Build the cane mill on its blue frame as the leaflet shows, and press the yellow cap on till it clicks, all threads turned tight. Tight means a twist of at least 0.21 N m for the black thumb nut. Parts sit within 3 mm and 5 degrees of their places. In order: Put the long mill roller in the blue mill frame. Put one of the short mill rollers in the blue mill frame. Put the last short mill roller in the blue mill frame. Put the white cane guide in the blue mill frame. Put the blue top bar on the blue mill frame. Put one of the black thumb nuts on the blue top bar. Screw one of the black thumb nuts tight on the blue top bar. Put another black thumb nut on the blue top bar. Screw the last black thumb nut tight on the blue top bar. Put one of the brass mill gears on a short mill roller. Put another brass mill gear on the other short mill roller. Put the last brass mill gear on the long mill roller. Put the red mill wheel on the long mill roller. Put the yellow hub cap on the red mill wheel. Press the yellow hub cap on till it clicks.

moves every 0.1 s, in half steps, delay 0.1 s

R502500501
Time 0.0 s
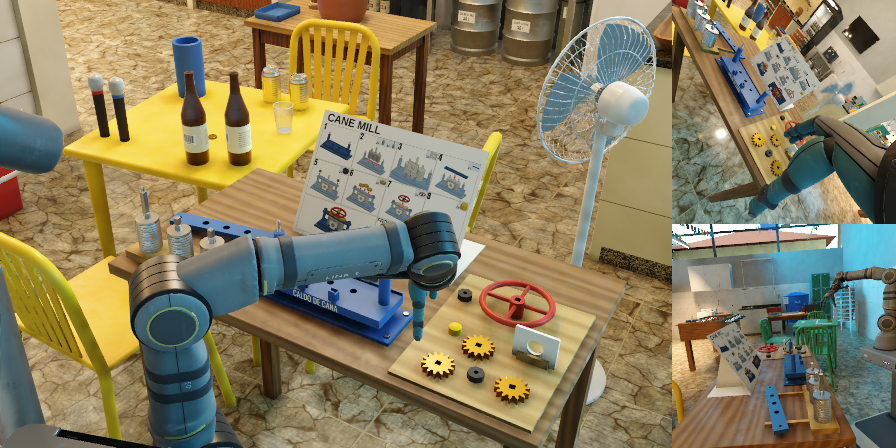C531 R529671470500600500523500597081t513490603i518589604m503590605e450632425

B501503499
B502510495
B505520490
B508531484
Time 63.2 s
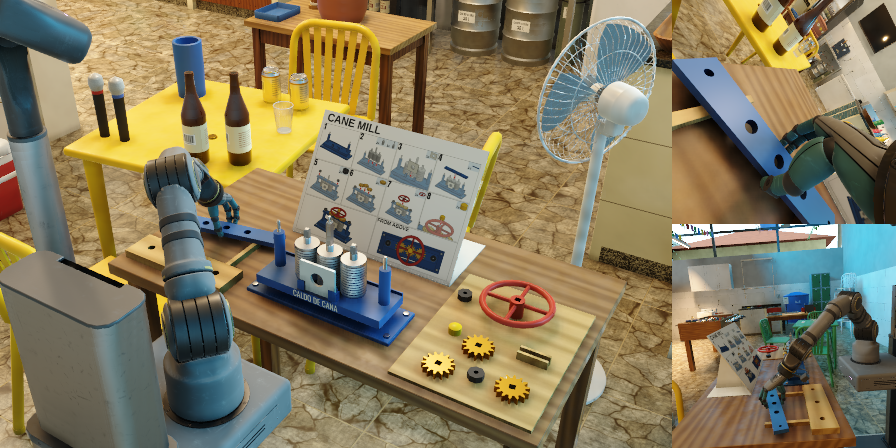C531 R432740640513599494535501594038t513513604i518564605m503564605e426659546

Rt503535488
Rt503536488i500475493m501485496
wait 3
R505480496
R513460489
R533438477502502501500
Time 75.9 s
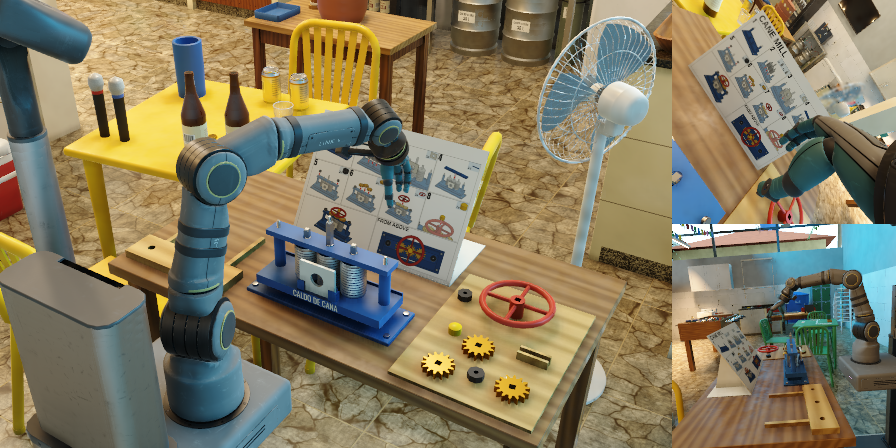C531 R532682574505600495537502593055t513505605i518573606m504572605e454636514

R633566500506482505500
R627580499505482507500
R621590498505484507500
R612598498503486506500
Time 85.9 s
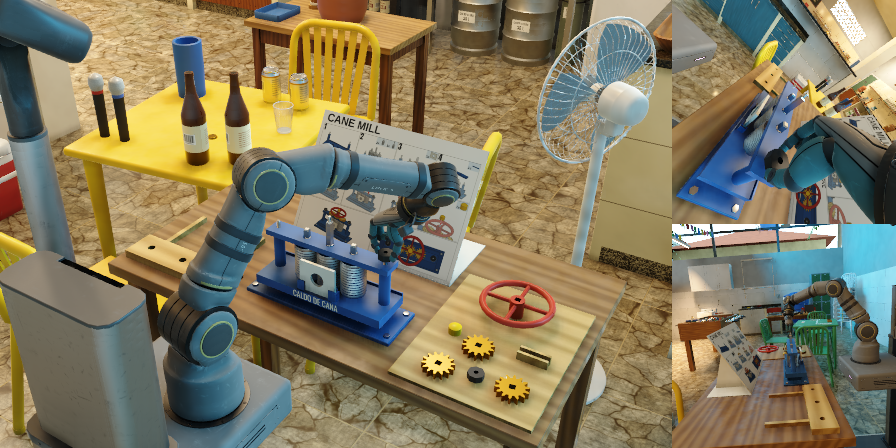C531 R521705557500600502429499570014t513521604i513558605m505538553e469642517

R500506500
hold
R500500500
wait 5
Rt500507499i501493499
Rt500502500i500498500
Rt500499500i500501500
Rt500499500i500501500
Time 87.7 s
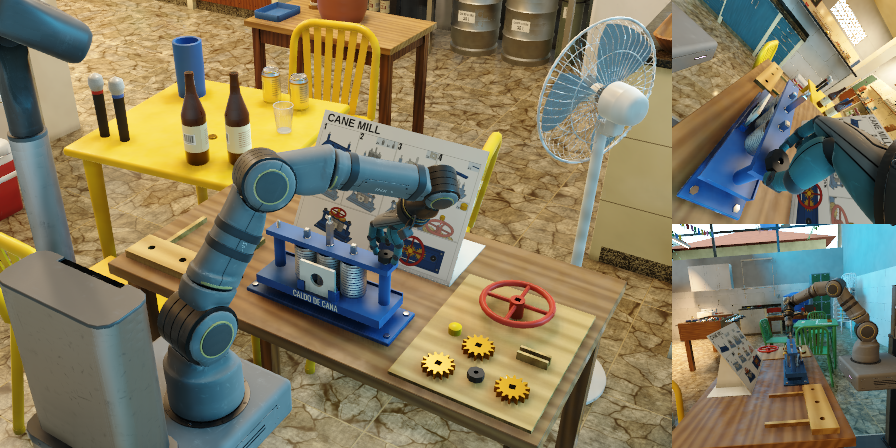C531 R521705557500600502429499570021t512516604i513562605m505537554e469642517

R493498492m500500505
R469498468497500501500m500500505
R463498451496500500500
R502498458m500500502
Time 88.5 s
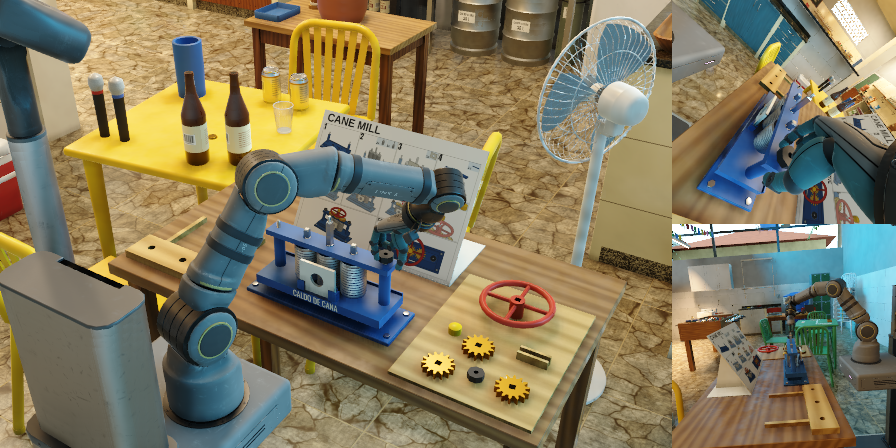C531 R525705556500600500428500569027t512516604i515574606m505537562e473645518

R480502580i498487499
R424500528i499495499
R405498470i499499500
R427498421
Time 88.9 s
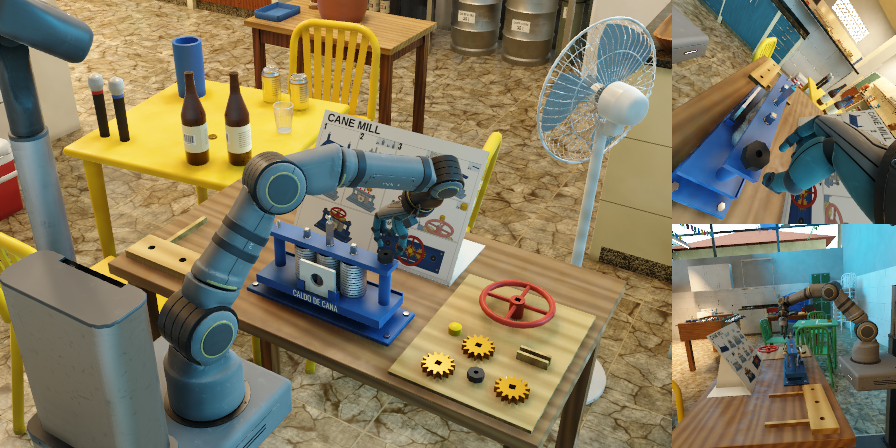C531 R520705564500600500429500570023t507514604i513562605m505537562e469643519

R468500402
R522498419t516508502
R569498468t513510500
R593502533t504503500
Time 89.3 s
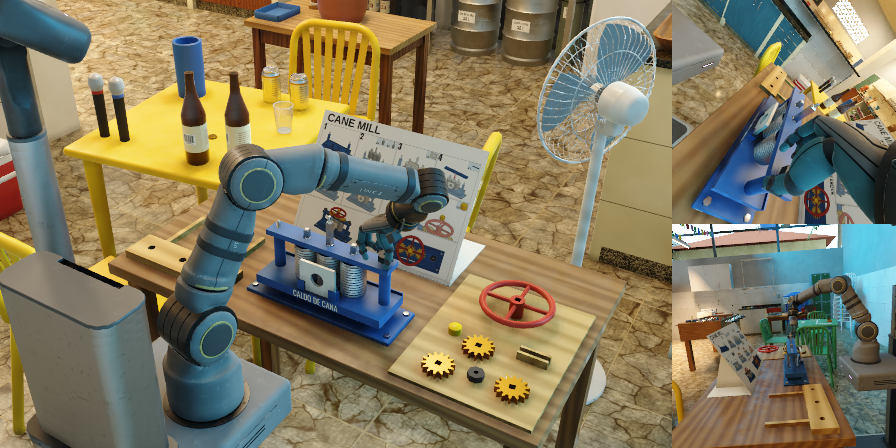C531 R519705551500600500429500570022t512516604i513563605m505537562e467640514

R577502577t501500500e569564559
R530502597t498499500i499496500
R481504578i498487499
R424500528i499495500
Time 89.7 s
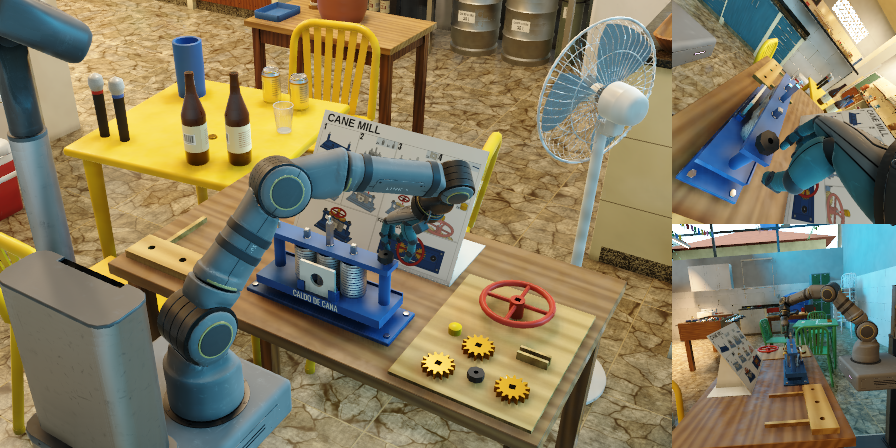C531 R527705563499600499428500570022t513516604i514564605m505537562e475647522

R405498470i499499500
R427498421
R468500402i500501500
R522498419t516508502
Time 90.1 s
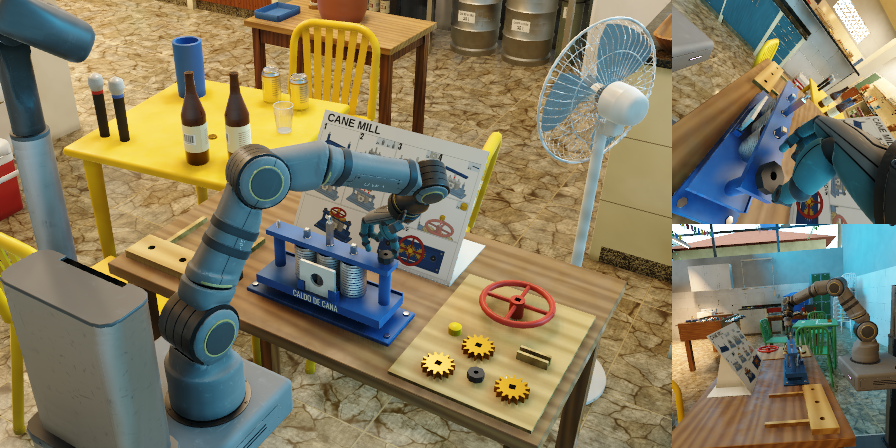C531 R516705556500600500429500570029t504508604i513563605m505537562e465639515

R569498468t513510501
R595502534t504503500
R577502577t501500500
R530502597i499496500
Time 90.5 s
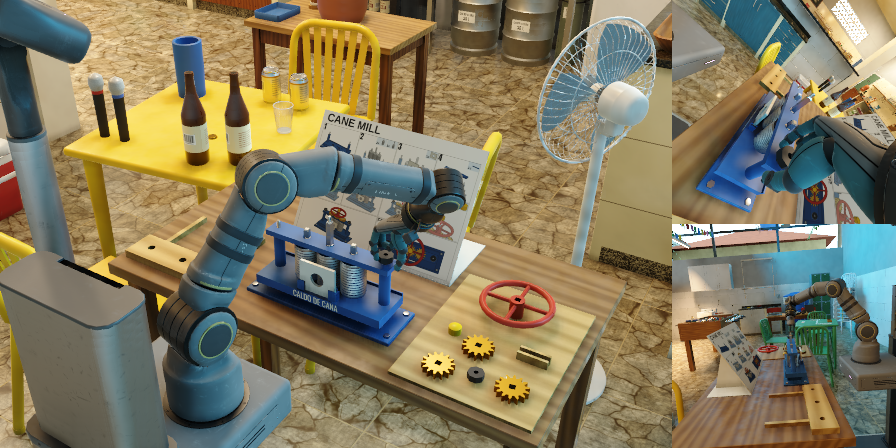C531 R525705556500600500428500570026t514516604i515574606m505537562e473645519

R480504577i499487499
R424500528i499495499
R405498470t499500500i499499500
R427498421
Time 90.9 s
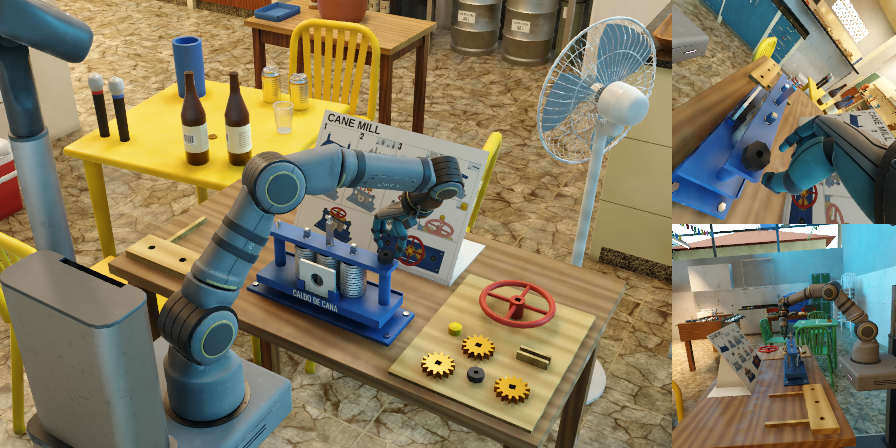C531 R520705564500600500429500570024t507513604i513562605m505537562e469643519

R468500402
R521498421t518509502e507498490
R570498469t512510501
R595500534t503503500
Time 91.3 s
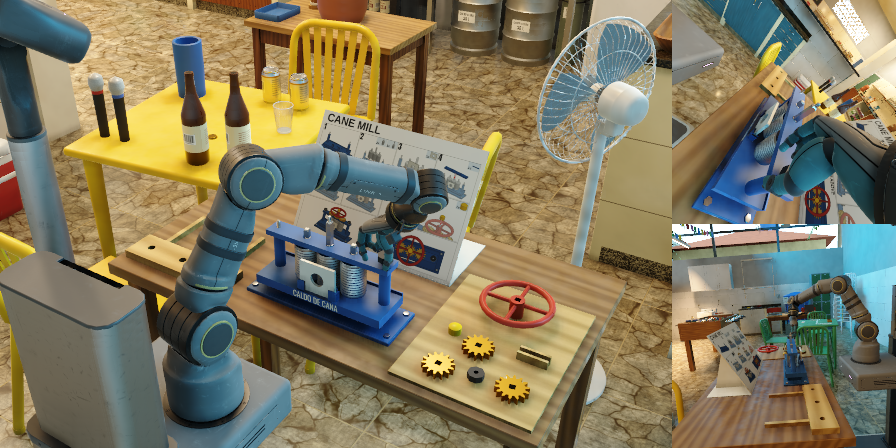C531 R519705551500600500429500570022t514515604i513563606m505537562e467640515

R577502577t499500500
R530502597i499496499
R480504577i499487499
R425500526i499495499
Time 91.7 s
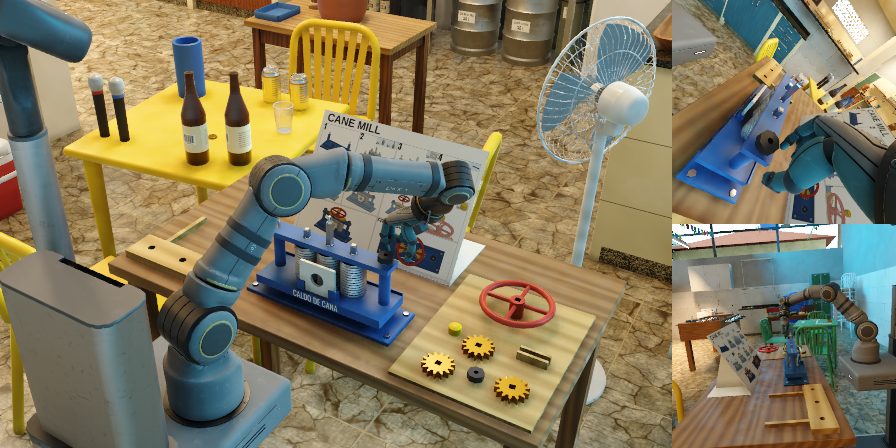C531 R527706563500600499429500570022t513516604i514564605m505537562e475647522

R405498470i499499500
R427498421
R465500412
R508498455t518508502
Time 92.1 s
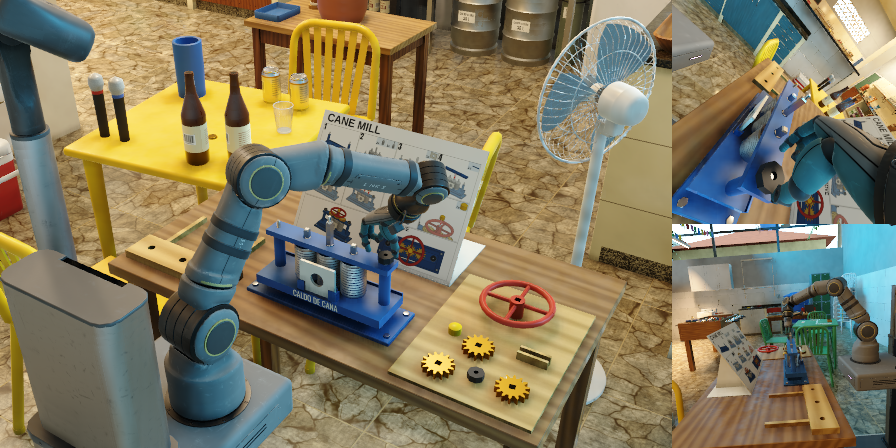C531 R516706556500600500428500570030t504508604i513563605m505537562e465639515

R540498510t513510500
R546502533t503503500
R530502525t499501500
hold
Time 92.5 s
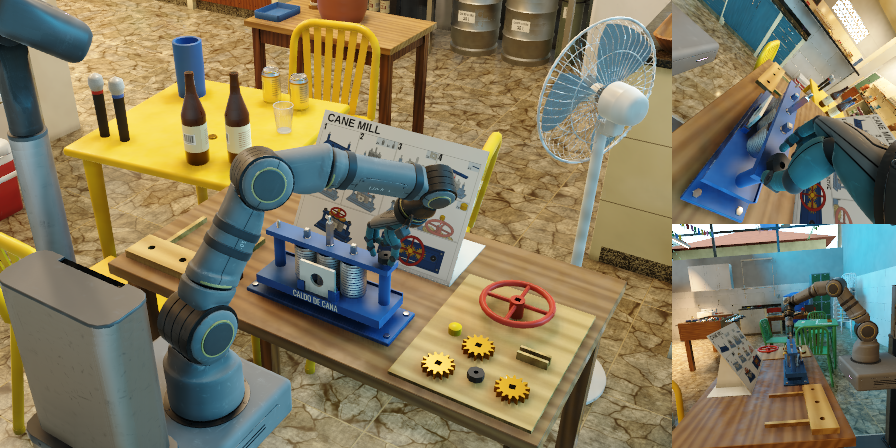C531 R521706558500600500429500570021t514516604i513563605m505537562e469642518

hold
hold
R475498471
R458498446
R489498444
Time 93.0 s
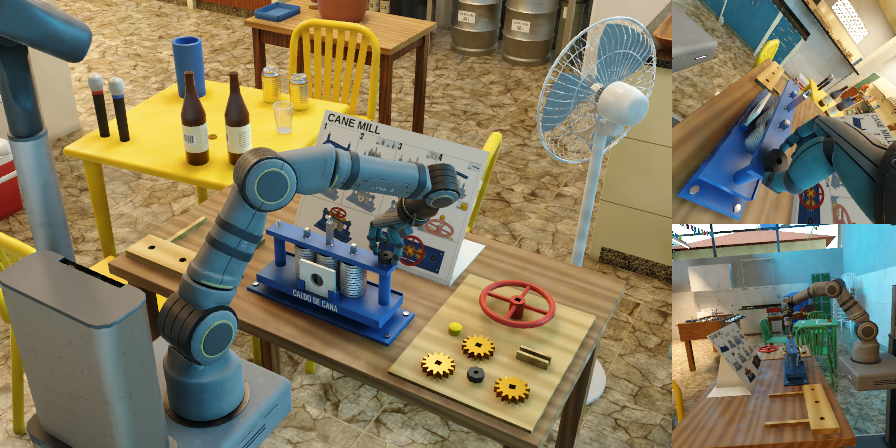C531 R520706556500600500429500570021t513516604i513563605m505537562e467640516

R540498471
R580500524t500499500e564550542
R583502571e571566558
R543502595
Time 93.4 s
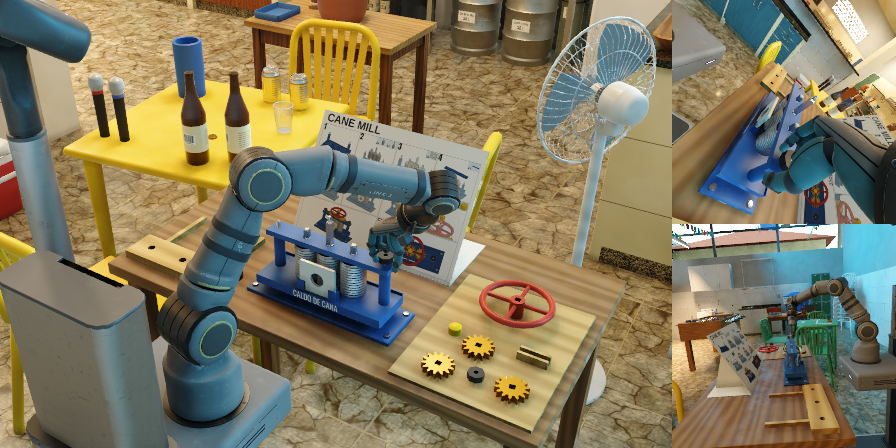C531 R523705552499600500428499570025t513516604i517570606m505537562e473645519

R501504593i495487499
R440502545i499492499
R406498494i500498500
R415498437
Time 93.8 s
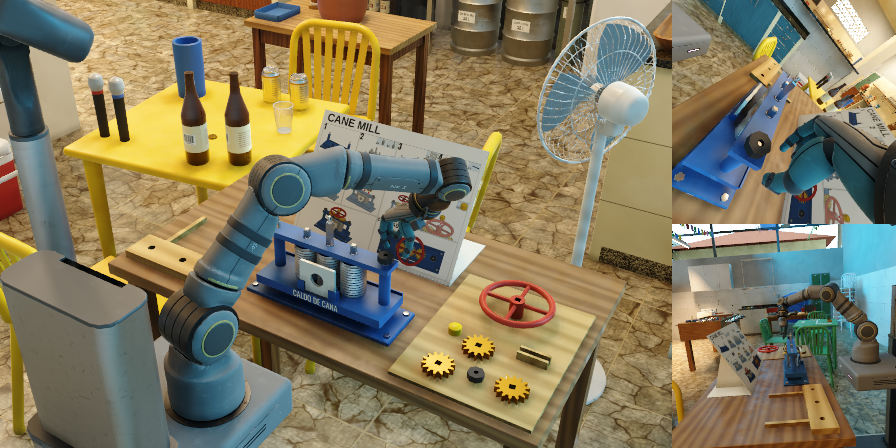C531 R523706565500600499429500570022t513515604i513562605m505537562e470644521

R447500407i500501500
R498500409t513506501
R547498441t515513501
R589500502t505505500
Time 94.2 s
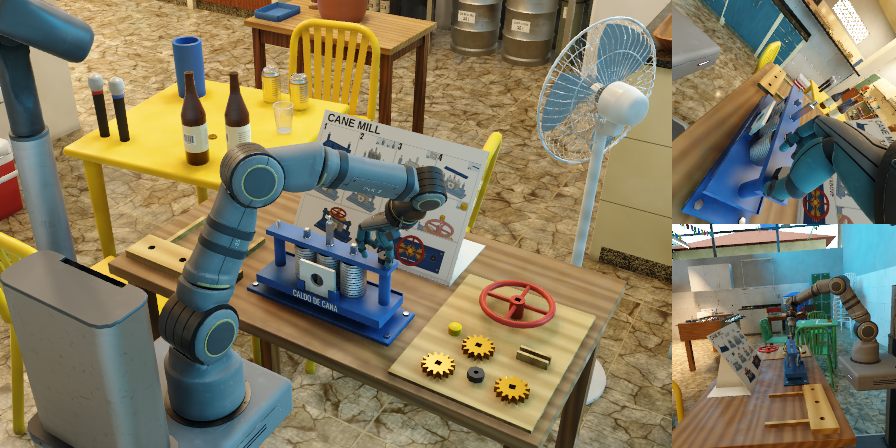C531 R516705552500600500429500570024t511513604i513563605m505537562e466640515

R595502555t500501500
R554502590
R516504599i496489500
R456502558i498488500
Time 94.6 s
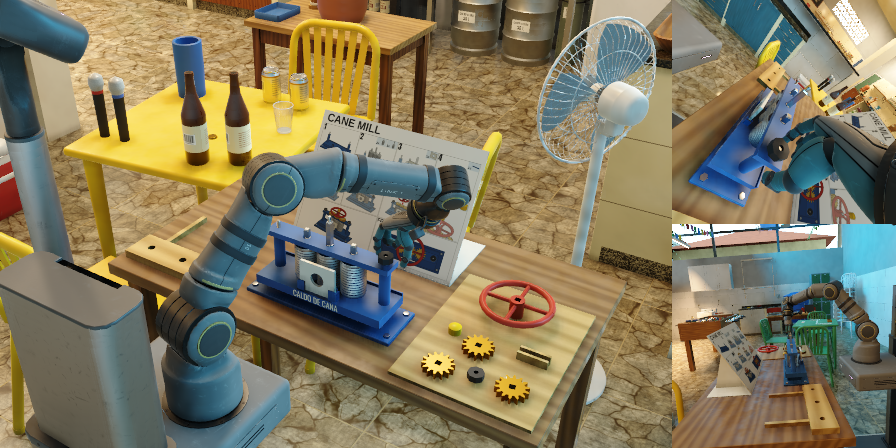C531 R528706559500600499428500570024t513516604i513568605m505537562e476648522

R411498510i500497500
R409498450e420438454
R434500411i500501500e434448445
R487500405t510504501i500501500
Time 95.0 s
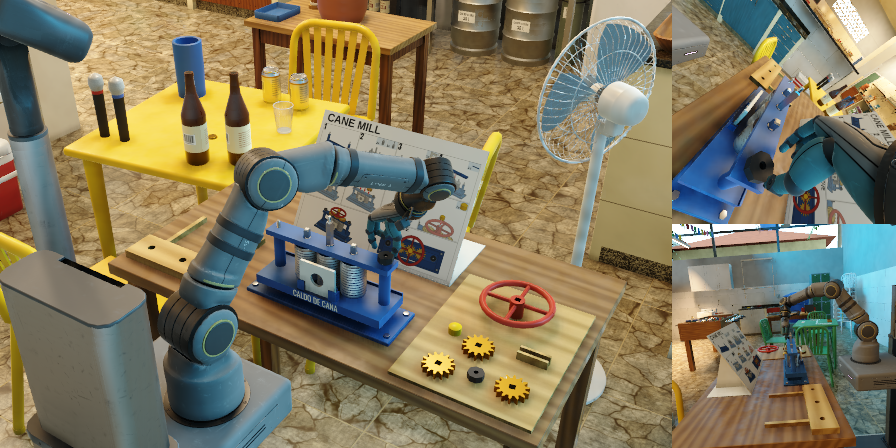C531 R518706562501600500429501570027t498510603i513562605m505537562e466641517

R532498426t519511502
R580498486t507506500
R596502541t501502500
R567502583t499500500
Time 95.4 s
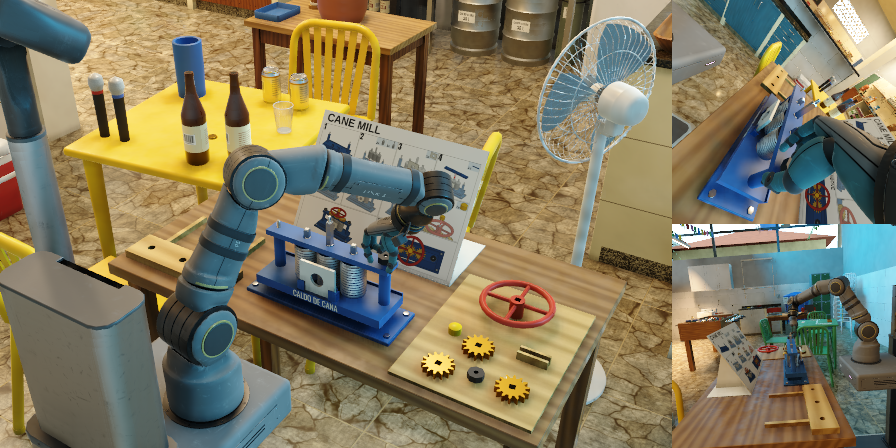C531 R522706551499600500429500570022t514516604i514565606m505537562e471644518

R529502599t498499500i498492499
R473502569i499486499
R421500526i499496500
R407498467i499500500
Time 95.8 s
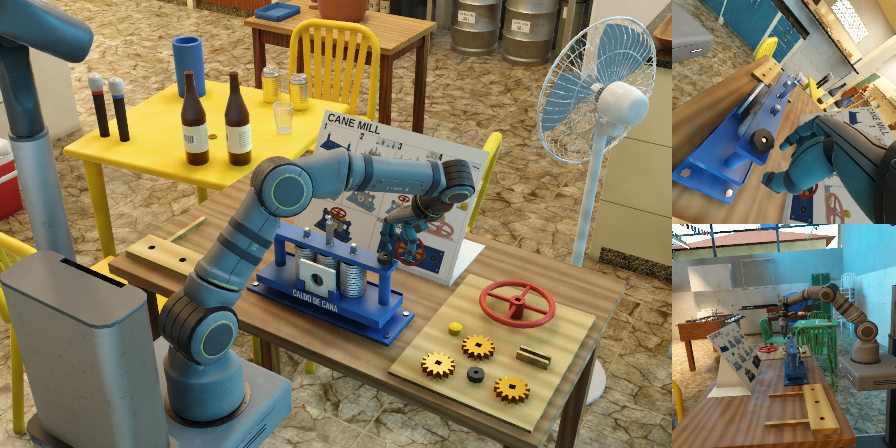C531 R526706564500600499429500570021t513516604i514562605m505537562e472646522

R424500421
R473500405t506503500
R518498414t515509502
R569498468t511509500e547530522
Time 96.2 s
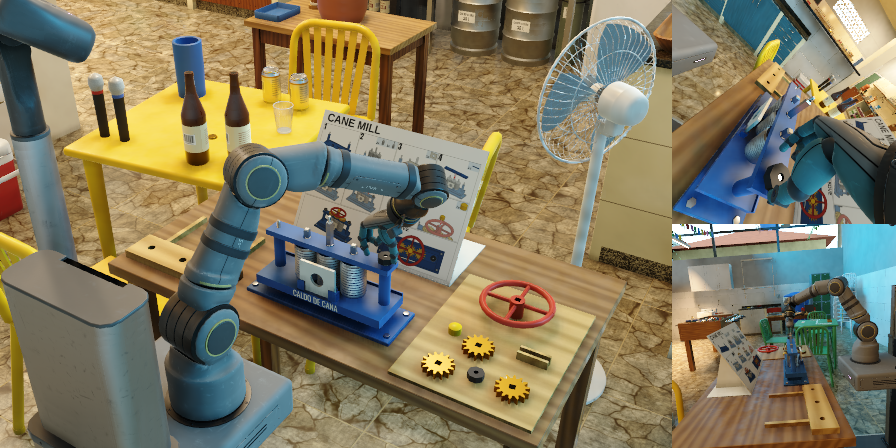C531 R516706554500600500429500570026t509511604i513563605m505537562e465639515

R596502523t503503500e574558548
R576502574t501500500e568564556
R545502596t498499500i499497500e543550547
R499504554i497485500
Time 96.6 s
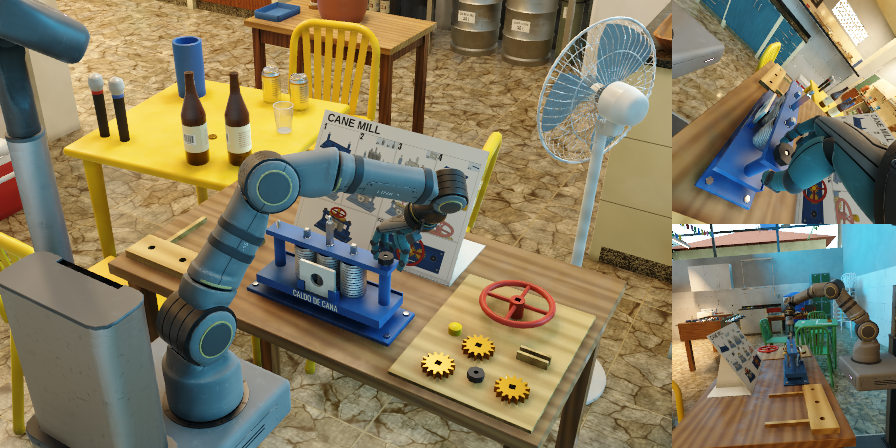C531 R527706557500600500428500570026t514516604i514573605m505537562e475648522

R457500496i499493500
R450498467i499498500
hold
R486500488i500501500
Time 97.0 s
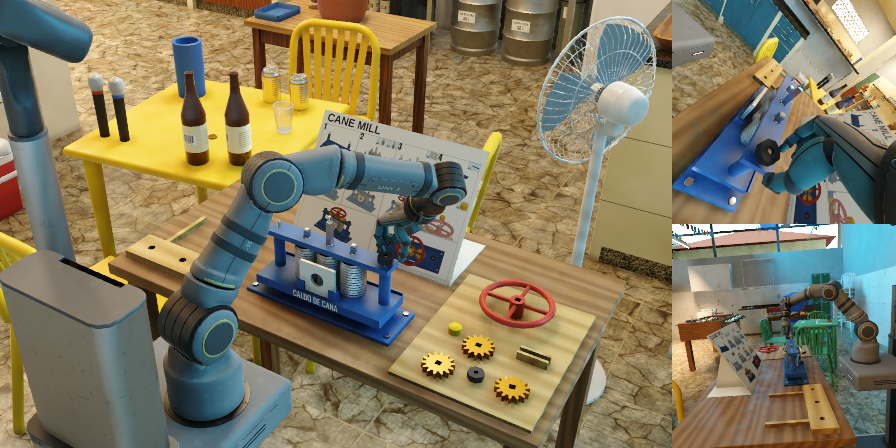C531 R522706559500600500429500570021t513516604i513562605m505537562e470644520

hold
hold
hold
Rt500505500i500495500
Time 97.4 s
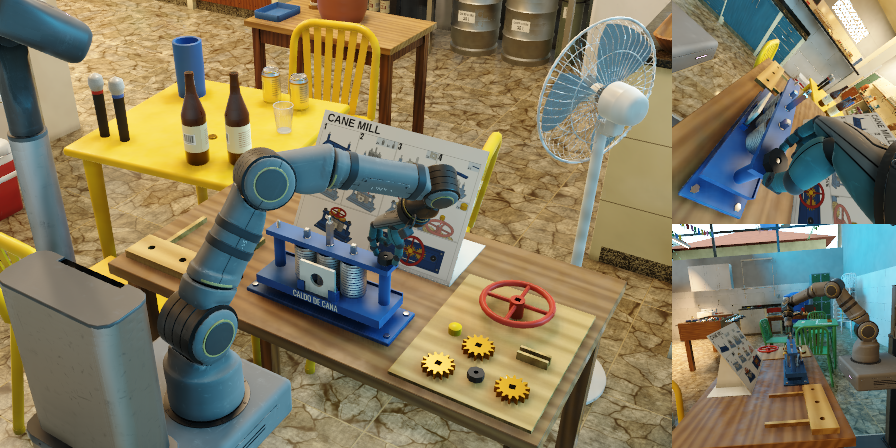C531 R521706558500600500429500570022t513515604i513563605m505537562e469643520

R500500500500506500500
R500500500500540500500i500495500
R500500500500580500500t500501500i500498500
R500498500500616500500t501513497i501486496m500500499
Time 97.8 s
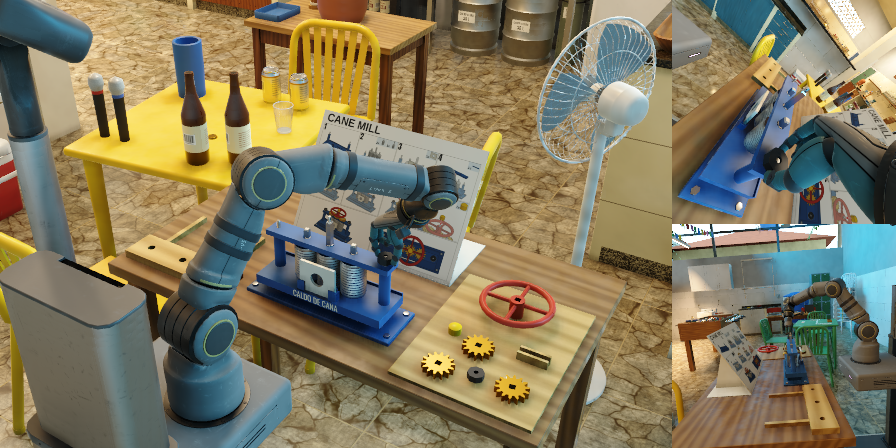C531 R521706558500600500441500581017t512518604i513560606m505537562e467641518

R500498500500632500500t503526491i504474490m500500497
R500498500500638500500t504534486i505467484
R500498500500638500500i504469485m500500497
R498498499500630500500t507533486i501468484m500500497
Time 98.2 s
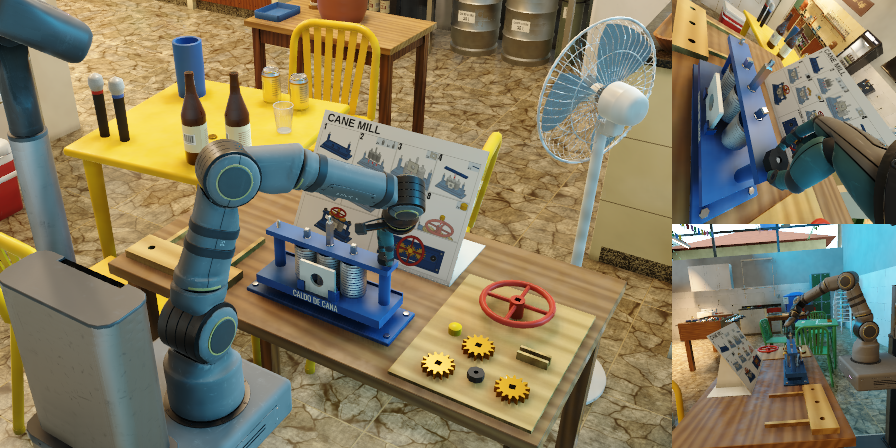C531 R521706558499600499510501600012t508522604i516556605m505537559e453634505

R501498498501620498500t510533486
R503498499501610498500m500500497
R503498499501602498500t510532486i504468484
R500498500501598498500
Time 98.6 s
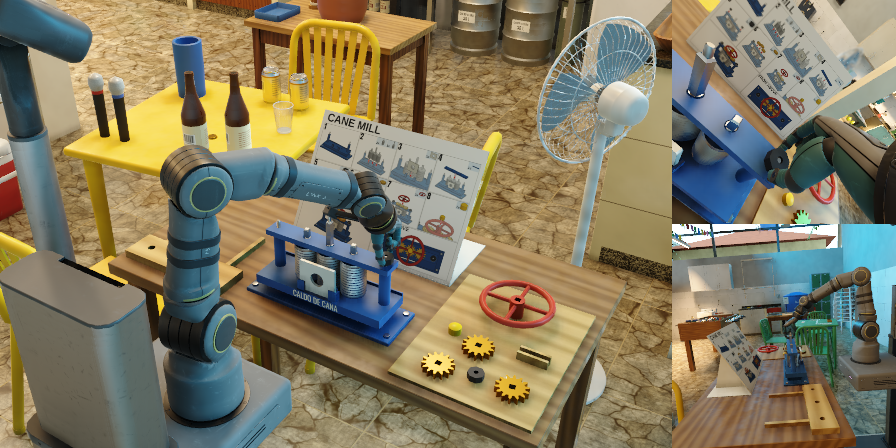C531 R521706558498600499567502574012t510522604i514557605m505537556e446632495

R502498501502588496500m500500498
R502496501500570496500
R502498501499552497500
R502498501498540499500m500501498
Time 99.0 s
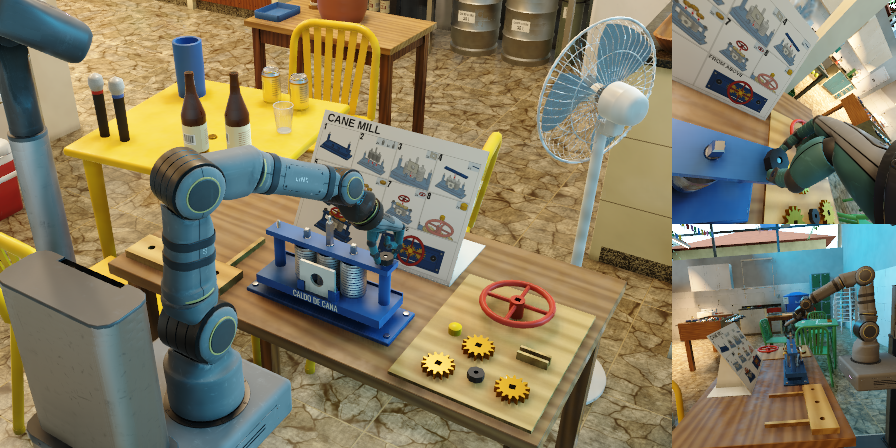C531 R521706558499600500591500541013t511522604i513557605m505537554e444632496

R502498501498534499500
R502498501498532499500
R502498501498540499500
R502498501500560500500
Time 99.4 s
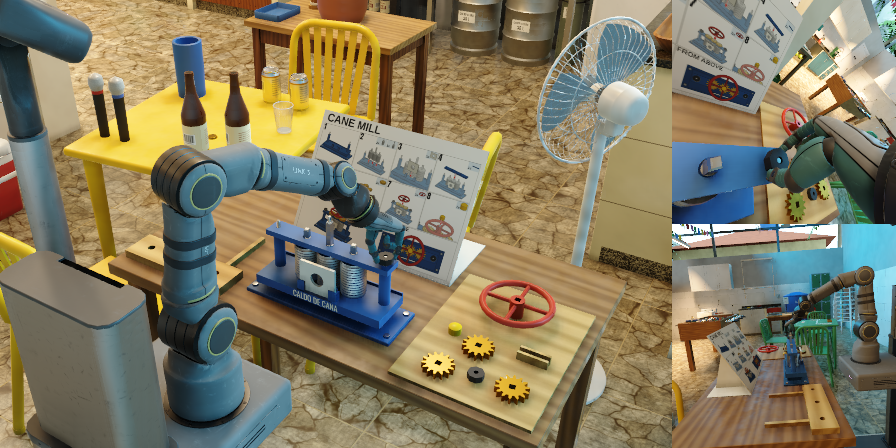C531 R521706558500600500597500523013t511522604i513557605m505538553e444632497

R502498501498578499500t509532485
R503498499498590499500
R500498500498596499500
R500498500498598499500
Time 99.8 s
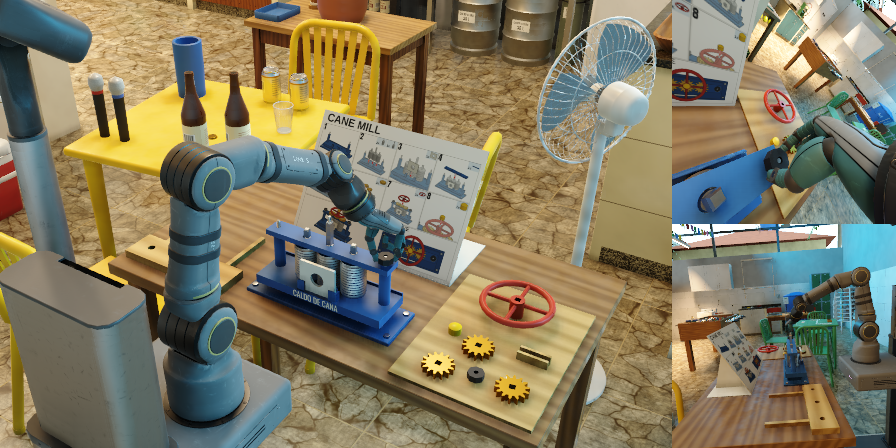C531 R521706558499600500598501480013t510522604i514557605m505538553e448633504

R500496500498598499500
R501498498498598499500
R501498498498598499500t512532485
R501496498500598500500
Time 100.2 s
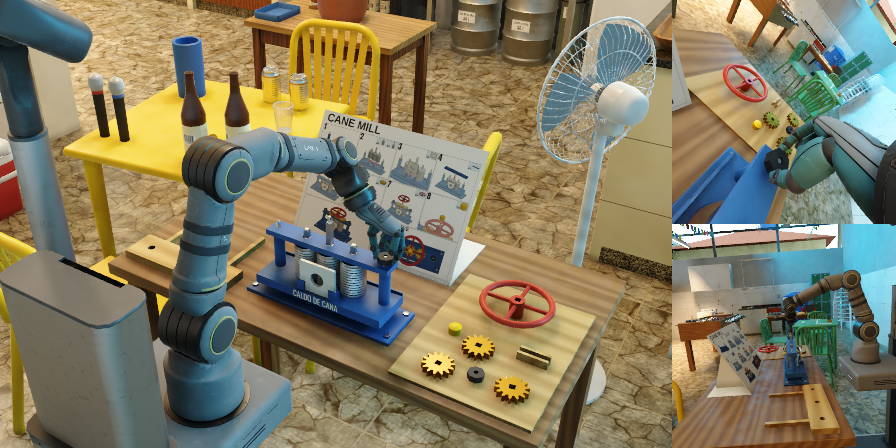C531 R522706558500600500575500433012t507522603i515556605m505538553e454636514

R499496497500598500500
R498496499500596500500t517533485
R496496498500596500500
R496496498500598500500t521533485
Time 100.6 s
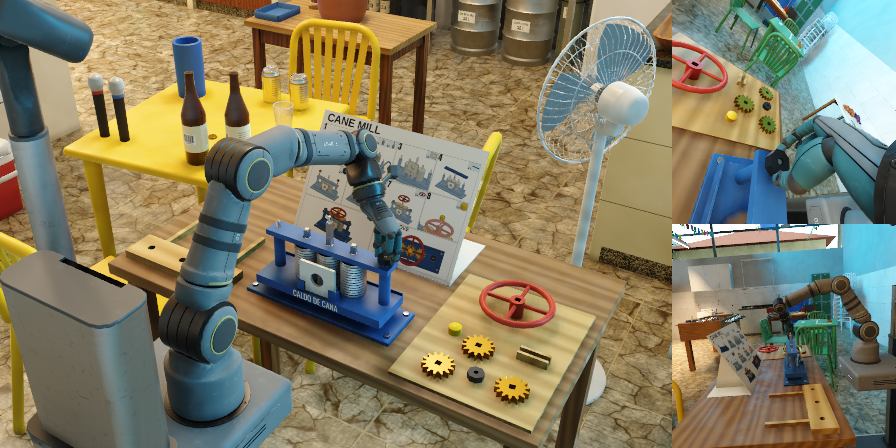C531 R522706558500600500532500405011t502523603i516556605m505538553e461641524

R496496500500596500500
R496496500499592502500t524533484
R495496502499574502500
R495496502501550503500
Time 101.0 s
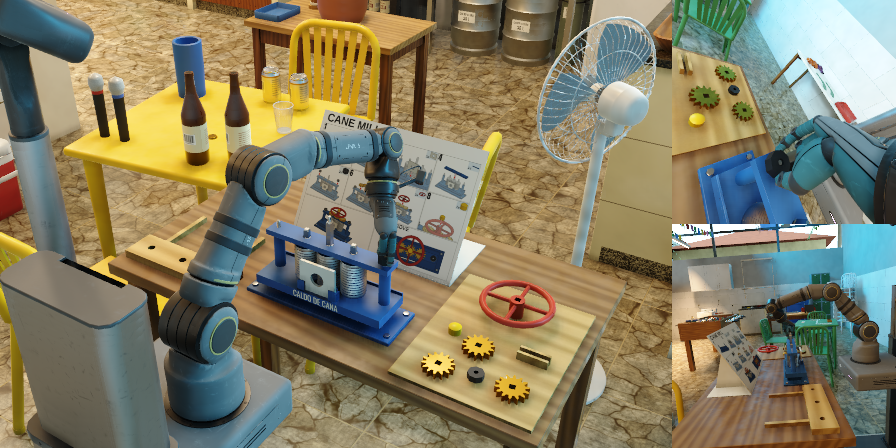C531 R521706557500600499484499401009t500524602i517555605m505538553e467648530

hold
Rt523531485i504471486
hold
hold
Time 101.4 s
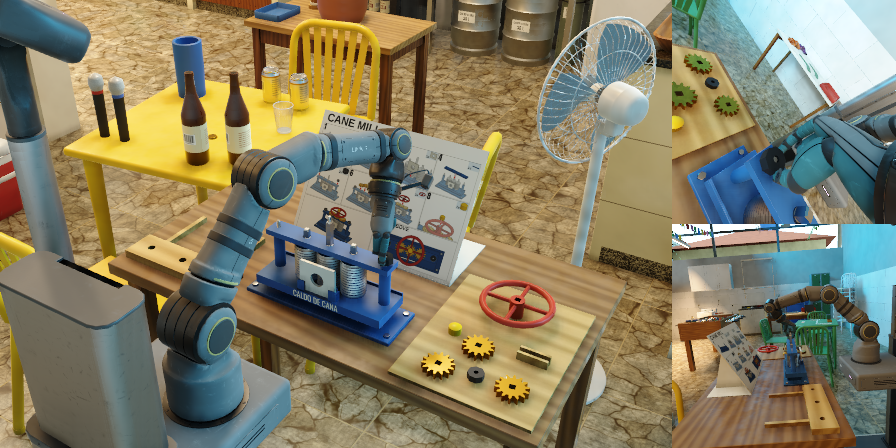C531 R520706558499600499474499403007t506526603i513554604m505538553e468649531

R519496499t515525489i504477490
R529496497502494496500t503507498i501492498
R530496495502462496500t495497500i500502500
R527496496502422496500t496496500i499501500
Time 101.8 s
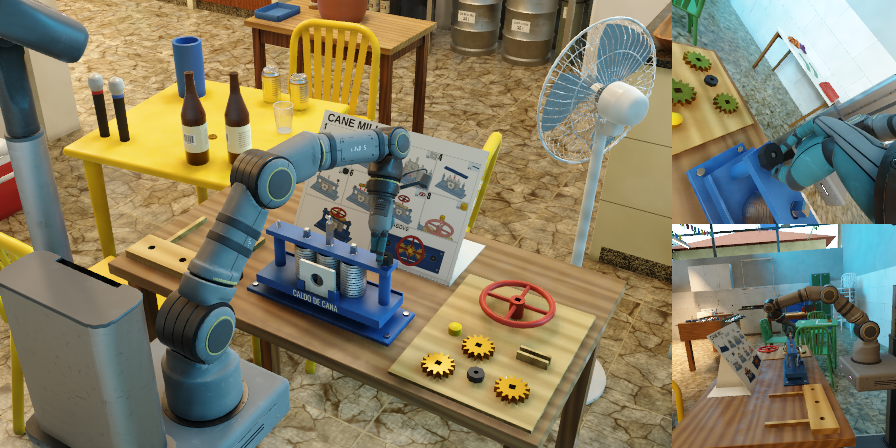C531 R520706558499600500477499403008t505527603i512558605m505538552e468649531

R522496498501392498500t499496500i501500500
R509498500501376498500t503497500i501499500
R504498500500370500500t506495500i501503499m500500501
R503498499500368500500t510493501i501506500m500499505
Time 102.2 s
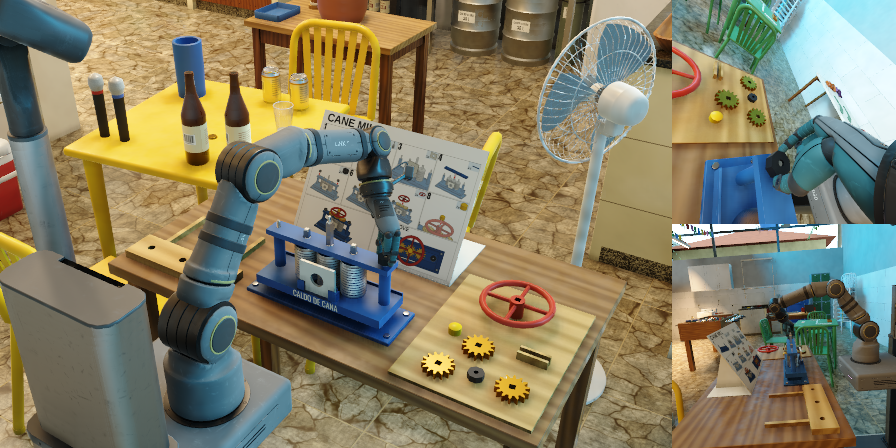C531 R523706558500600500537500407017t502519603i513559605m505538553e460641524

R503498499500368500500t512495501i500505500m500498506
R502498501500370500500t511497501i499502500m500499506
R500500500500372500500t505500501i499499500m500500505
R499500502500378500500t500501501m500500504
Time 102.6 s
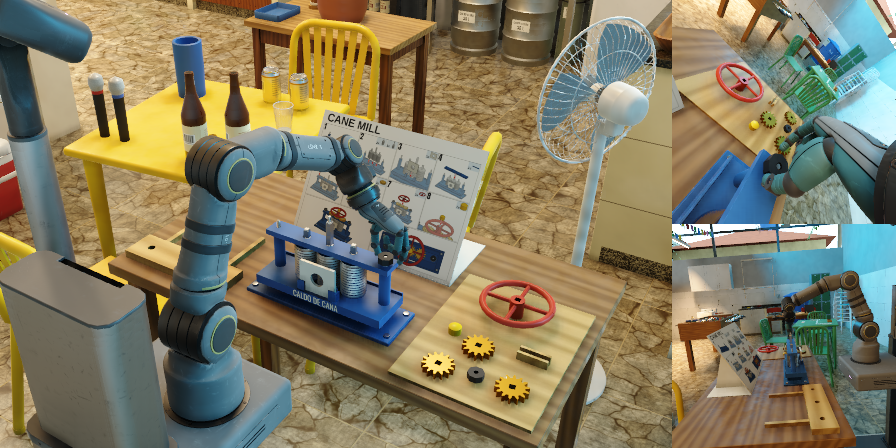C531 R523706558500600500589500454024t515513604i513564605m505536559e451634510

R500500500501410498500t498502500m500500503
Rt498502500
Rt498503500
hold
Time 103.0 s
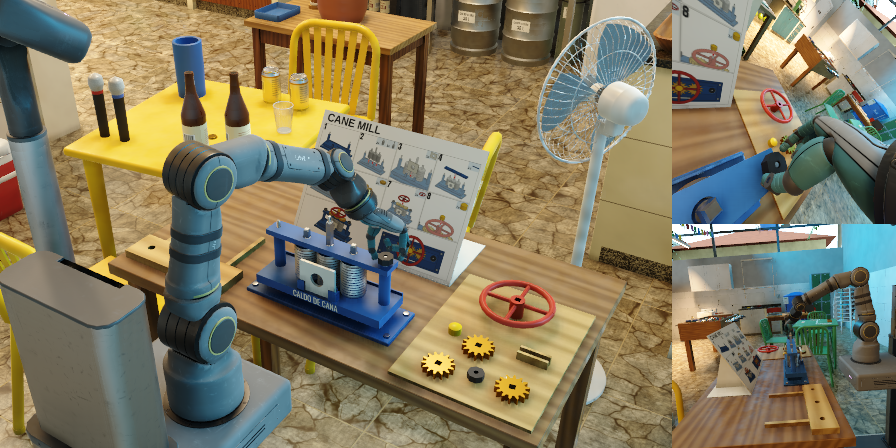C531 R523706558500600500600500491023t513514604i513563605m505536562e447632502

hold
Rt499503500
Rt500501500i500496500
hold
Rt500500499i500496500
Rt500501500i500496500
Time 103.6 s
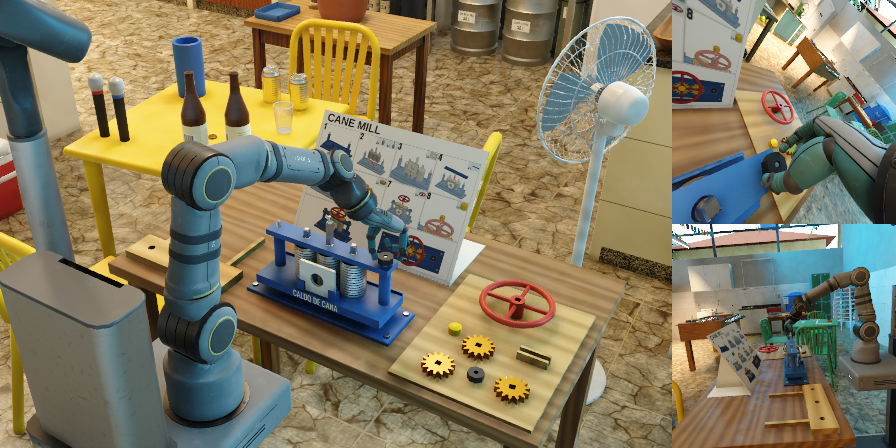C531 R523706558500600500600500491021t513514605i513560605m505536562e447632502

Rt500501500i500496500
Rt500501500i500496500
Ri500496500
Ri500496500
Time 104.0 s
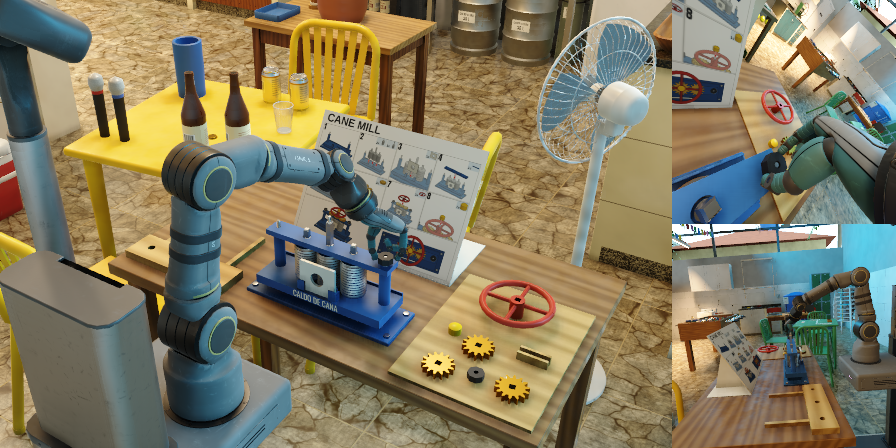C531 R523706558500600500600500491020t513514605i513556605m505536562e447632502

Ri500495500
Ri500495500
Rt500507499i501494498
Rt501522496i503482493m500500498
Rt503534489i506472485m500500497
Rt503537486i506469482
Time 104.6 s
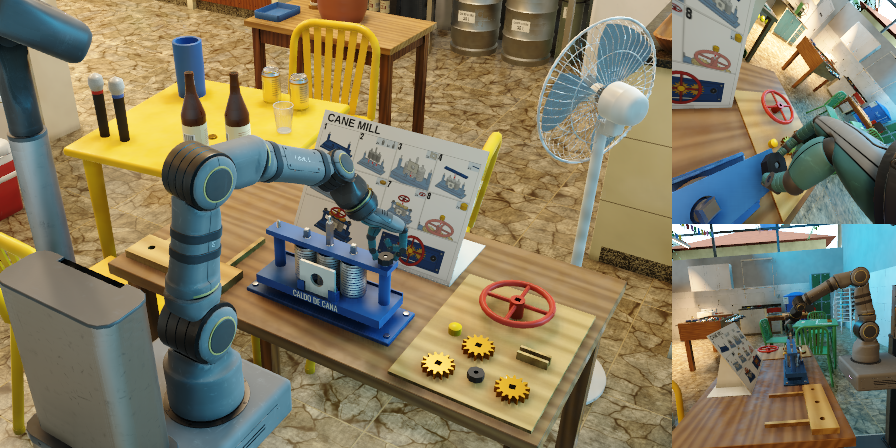C531 R523706558500600500600500491016t513516604i513552605m505536561e447632502

R500498500500514500500t503537486i507468482m500500497
R502498501500542500500m500500497
R502500501500570500500
R502500501500588500500m500500497
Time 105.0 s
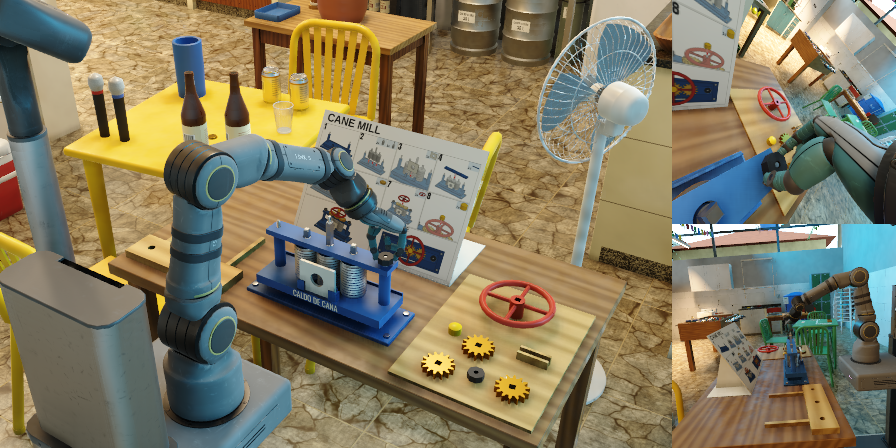C531 R523706558500600500597500475015t509516604i513552605m505536557e449633505

R501500498500594500500t508537486
R501498498500596500500
R499498497499596502500t516536486m500500498
R497498496499598502500t519536486m500500498
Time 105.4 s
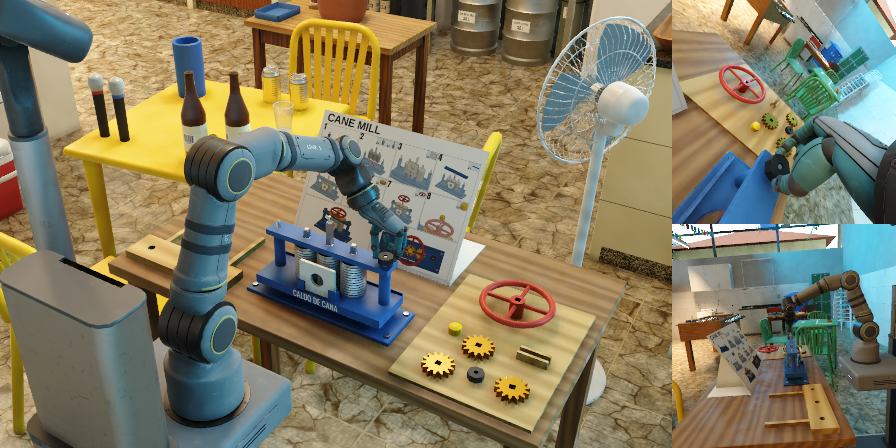C531 R523706558501600501572500431012t498518602i515549605m505536555e455636516

R495498497499588502500t524536486
R498498499500484500500t527536486m500501499
Rt531536486m500501499
Rt533536485
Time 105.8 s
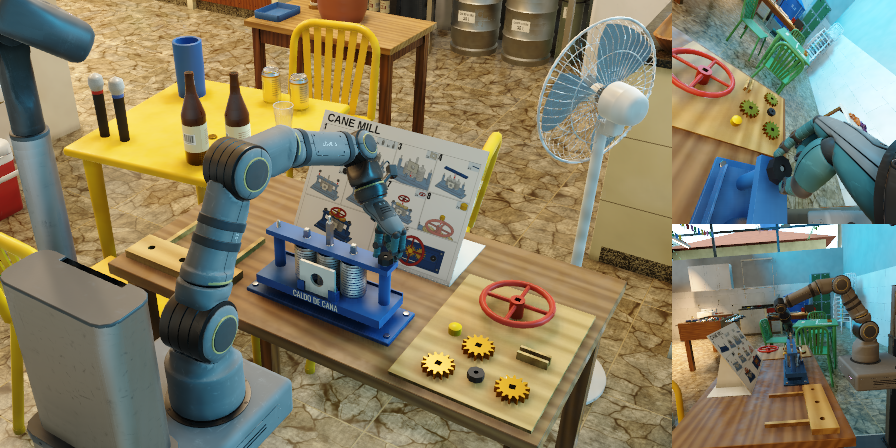C531 R524706558502600501562499421011t495519602i516548605m505537553e456638518

hold
hold
Rt519529493i502477488
Rt507508500i500493498
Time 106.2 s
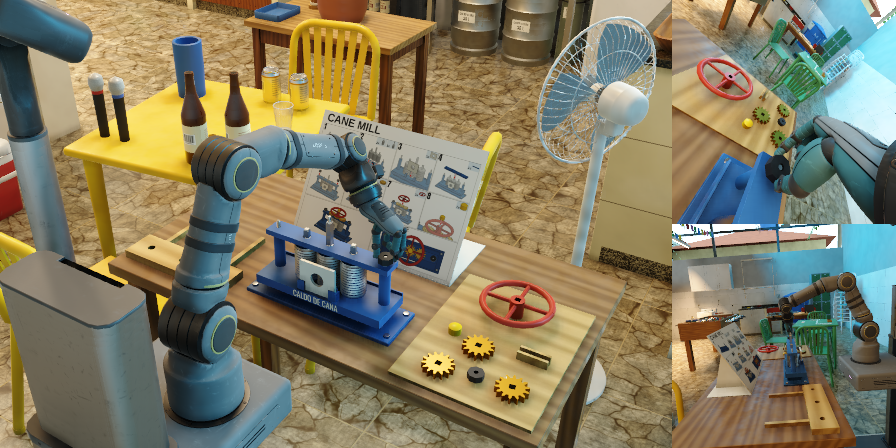C531 R523706558501600501569500427012t498518602i516549605m505538553e455637517

Rt500499500i500501500
Rt500499500
Rt501498500i500502500
Rt501498500i500502500
R500496500t505496501i500507500m500500502
